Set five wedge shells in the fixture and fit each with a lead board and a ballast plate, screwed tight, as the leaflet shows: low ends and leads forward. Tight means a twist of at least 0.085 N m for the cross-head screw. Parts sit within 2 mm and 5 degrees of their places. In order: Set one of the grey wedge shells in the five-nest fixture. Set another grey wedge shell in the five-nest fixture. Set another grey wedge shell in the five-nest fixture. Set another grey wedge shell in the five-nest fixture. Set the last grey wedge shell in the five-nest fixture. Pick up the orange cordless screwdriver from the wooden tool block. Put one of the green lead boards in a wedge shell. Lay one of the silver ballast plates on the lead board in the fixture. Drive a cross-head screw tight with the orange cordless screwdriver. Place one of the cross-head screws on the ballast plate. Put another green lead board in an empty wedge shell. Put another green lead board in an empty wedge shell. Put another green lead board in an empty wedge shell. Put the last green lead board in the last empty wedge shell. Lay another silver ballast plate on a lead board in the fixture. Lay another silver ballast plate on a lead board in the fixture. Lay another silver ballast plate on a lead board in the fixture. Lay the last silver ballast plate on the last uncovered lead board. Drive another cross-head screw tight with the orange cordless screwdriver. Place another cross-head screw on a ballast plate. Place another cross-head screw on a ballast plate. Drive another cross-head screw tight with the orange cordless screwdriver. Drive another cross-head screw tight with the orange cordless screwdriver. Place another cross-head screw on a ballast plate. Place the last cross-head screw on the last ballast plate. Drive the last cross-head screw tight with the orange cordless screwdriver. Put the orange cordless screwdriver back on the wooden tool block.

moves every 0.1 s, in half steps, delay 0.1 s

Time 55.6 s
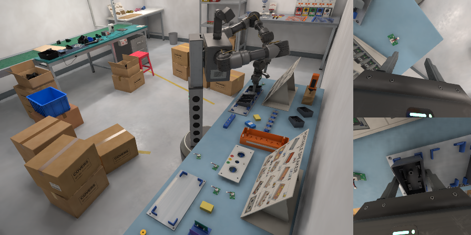C534 R657721668500600500445500416071e671620618 L687702716500600500505500600070e666603766

R500496500
R500478500
R500454500e493458493
R499422496e486430486
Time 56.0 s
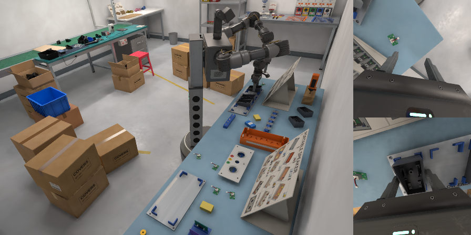C534 R657719668500600500445500416070e671619618 L687702716500600500505500600070e666603766

R499404488500504500503
R497404457500512500500
R495424425500524500500
R495444397500532500500
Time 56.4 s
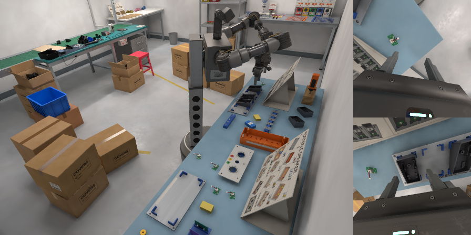C534 R657702663500600500441500419073e668606612 L687702716500600500505500600070e666603766

R494456386502536502500e471464379
R493462382500536502500
R492462384500538500500
R492462384500538500500
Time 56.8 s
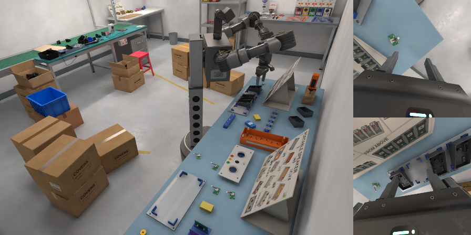C534 R656693642500600501424501435073e662598590 L687702716500600500505500600070e666603766

R492464384500536502500
R494464384498536502500e428482384
R494464384498536502500e417484387
R494462384498536500500e411490392
